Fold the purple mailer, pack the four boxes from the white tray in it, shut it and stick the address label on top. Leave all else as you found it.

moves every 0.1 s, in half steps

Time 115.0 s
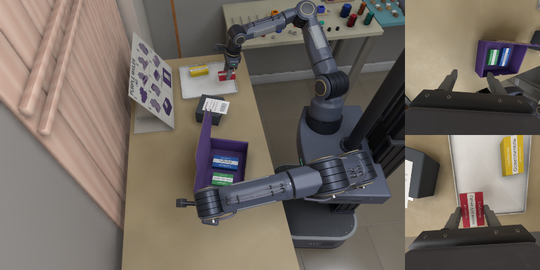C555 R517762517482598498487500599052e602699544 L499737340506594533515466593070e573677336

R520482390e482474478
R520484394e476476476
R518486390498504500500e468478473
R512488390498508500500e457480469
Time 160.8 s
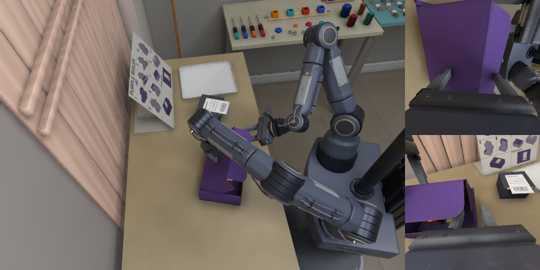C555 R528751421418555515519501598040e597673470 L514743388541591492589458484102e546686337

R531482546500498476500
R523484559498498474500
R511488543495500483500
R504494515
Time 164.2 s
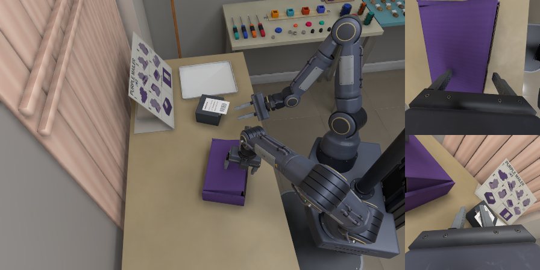C555 R524753451406533495471426561032e616666470 L523762386486599503597514482096e564667323

R523520557570514509500 L508522499497500482500
R523516557577514502500 L506518497498500486500
R521518555581516497500 L504518497498500490500
R502520538557512501500 L504512497
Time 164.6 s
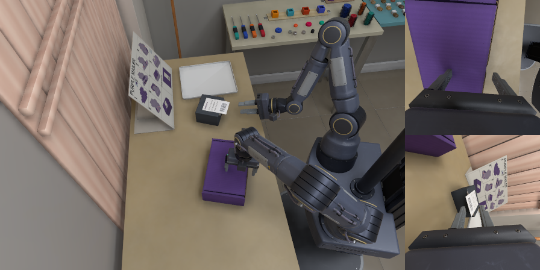C555 R529757463406526521477404516032e606670471 L524765386495600501598505482096e560670325

R483526521528506508500 L502502498
R471528511508500513500 L491464497e498502490
R471528507502500514500 L479422495500498498500
R482518503502500510500 L473414486500482498500
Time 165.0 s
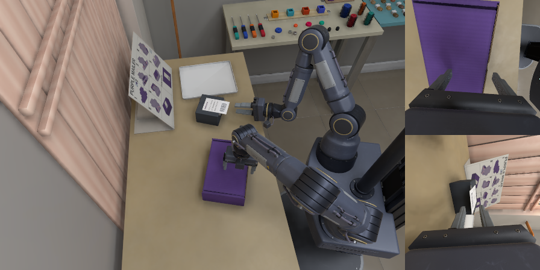C555 R524763466405517526483401504032e593682477 L522761386496600501598504482095e561670323

L472430476500462498500
L475452468502448498500
L478468465502442498500
L480480465500442498500
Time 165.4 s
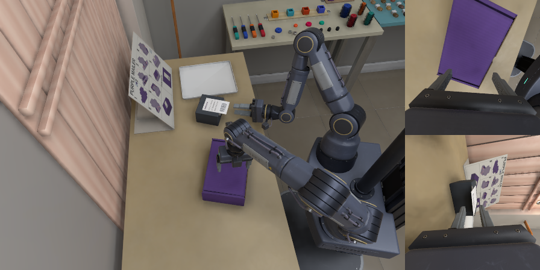C555 R523764466405514526486401504032e591684478 L516747380497600500599503517095e565667320

L481482467500442498500
L483480466502442498500
L483478466502442498500
L480480465500442498500
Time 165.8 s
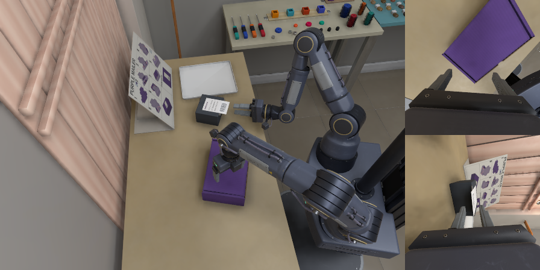C555 R523764466404514526486401504032e591684478 L512743373499600500583501556095e567666319

L481482467500446498500
L489488480500466500500
L498494490500486500500
L502498498
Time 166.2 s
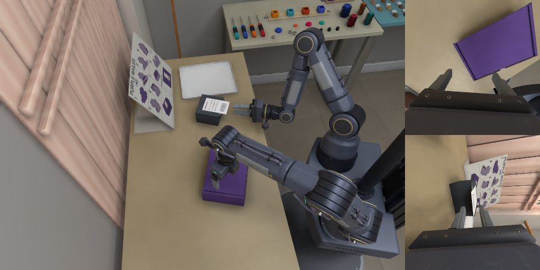C555 R523764466404514526486401504032e591684478 L509741369500600500564500576095e568665319

hold
R498498498e501506506 L502500500500500500460
R477500506501500506500 L502500500500500500460
R454504513502500510500 L502498500500500500460
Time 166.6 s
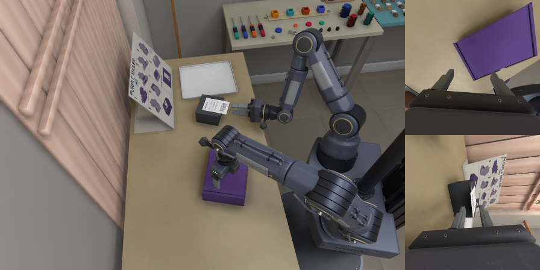C555 R519765467404511526489401503032e590685479 L509741369500600500564500577080e567665319

R451504512503500508500 L502498498500502502460
R465500508 L502498498500502502460
R485498504500500502500 L504498497500500500460
R496498501 L502500500500500500460
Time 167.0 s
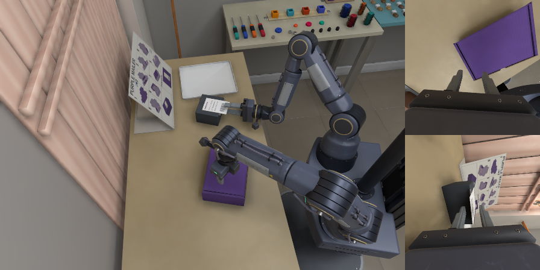C555 R512765469404509526492400502032e587688479 L509740368500600500565500576039e568665319

L502500500500500500460
L502500500500500500468
hold
L502498498
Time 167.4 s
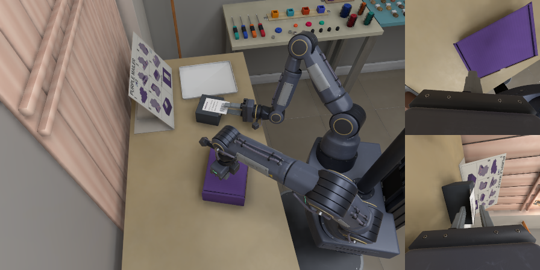C555 R512765469404509526492400502032e587688479 L509741368500600500565500576000e568665319

hold
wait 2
R502498498500500500468 L490500514500480500500
L478500530500460500500
L473500537500452500500
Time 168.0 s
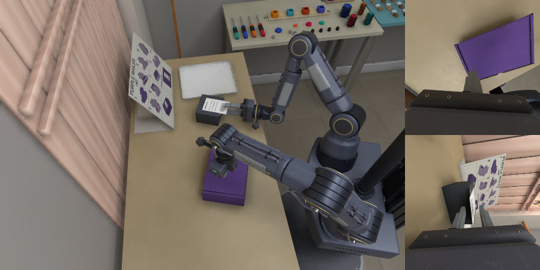C555 R512765469404509526492400503032e587688479 L507741371500600500554500584000e565666322

R502498500 L473500537502450500500
L475500534502452500500
R502496500 L477500532500456502500
R504484497 L485500521500472502500
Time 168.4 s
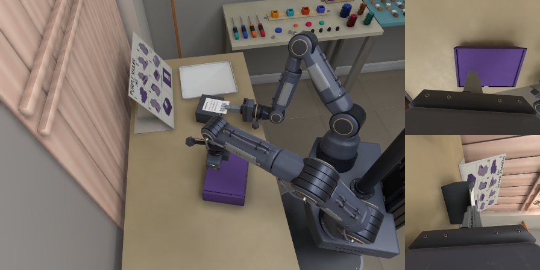C555 R512765469404508526492400502000e587688479 L501741379500600500521500598000e561669330

R508466497
R515436494500500498500
R518416485 L504498497500500500500
R518424459499498496500
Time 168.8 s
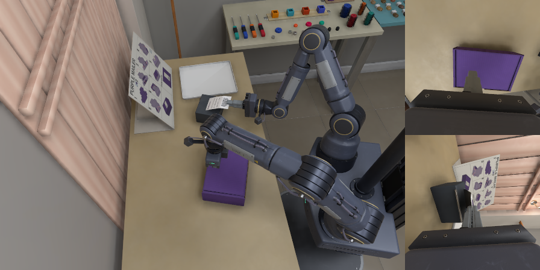C555 R515753468404510526491400503000e596676474 L500741380500600500516500599000e561670331

R517448430499496494500
R516472408499496492500
R513490403499496492500e484492474
R512498399499494494500e472500476
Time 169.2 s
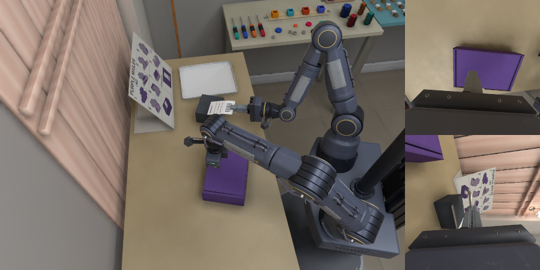C555 R518746450404515523485401503000e599669466 L500741380500600500516500599000e561670331

R513500401499494494500e463502469
R512498397499494494500e458500462
R511498401499496494500e457502460
R513500401497496492500e456504454
